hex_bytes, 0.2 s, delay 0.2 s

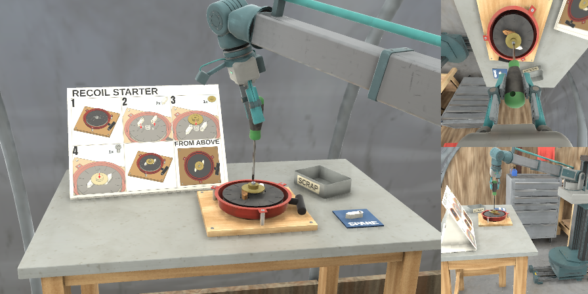R 81 235 1028, 28 96 9, -25 -2 97, 32. Camera 1341, 0 29 96, 100 -1 0

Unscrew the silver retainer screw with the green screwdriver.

7FF7F77FD80E7FE825C29
